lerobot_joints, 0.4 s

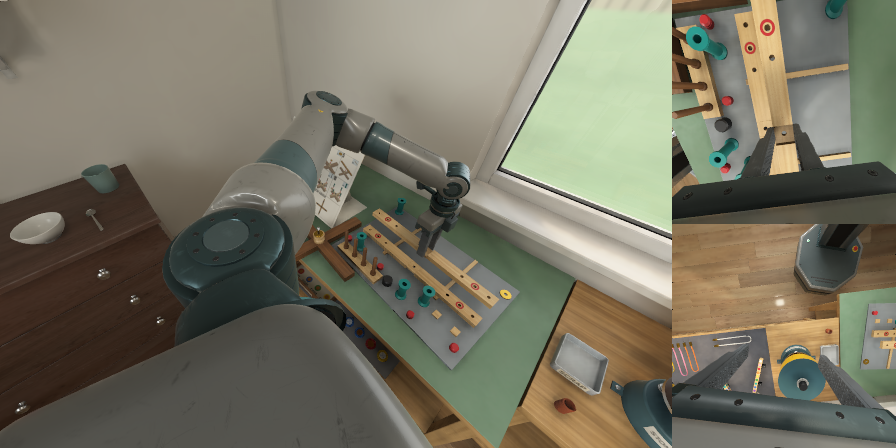R joints 112 48 -96 97 -74 98 -130, 604 -303 391, 0 0 -100, 0 100 0, 128. L joints 88 58 -108 104 83 -71 -33, 569 370 87, 1 0 -100, 99 16 1, 34. Torso joints 725. Base. Head 62 45. Camera 95 72 692, 33 62 -71, 88 -47 0
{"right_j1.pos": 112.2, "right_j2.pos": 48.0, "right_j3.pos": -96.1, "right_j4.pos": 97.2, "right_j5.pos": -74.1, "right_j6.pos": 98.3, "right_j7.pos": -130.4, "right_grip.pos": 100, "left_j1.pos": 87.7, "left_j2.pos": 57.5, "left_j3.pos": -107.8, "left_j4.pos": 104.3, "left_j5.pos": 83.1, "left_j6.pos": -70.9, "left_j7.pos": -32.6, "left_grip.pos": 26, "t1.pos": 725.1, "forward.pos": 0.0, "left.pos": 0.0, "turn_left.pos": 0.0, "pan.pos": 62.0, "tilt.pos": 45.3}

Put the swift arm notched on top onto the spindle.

{"right_j1.pos": 112.3, "right_j2.pos": 47.9, "right_j3.pos": -96.1, "right_j4.pos": 97.0, "right_j5.pos": -74.0, "right_j6.pos": 98.5, "right_j7.pos": -130.5, "right_grip.pos": 100, "left_j1.pos": 93.9, "left_j2.pos": 69.9, "left_j3.pos": -107.0, "left_j4.pos": 123.5, "left_j5.pos": 83.5, "left_j6.pos": -78.0, "left_j7.pos": -27.1, "left_grip.pos": 17, "t1.pos": 722.7, "forward.pos": 0.0, "left.pos": 0.0, "turn_left.pos": 0.0, "pan.pos": 61.9, "tilt.pos": 45.3}
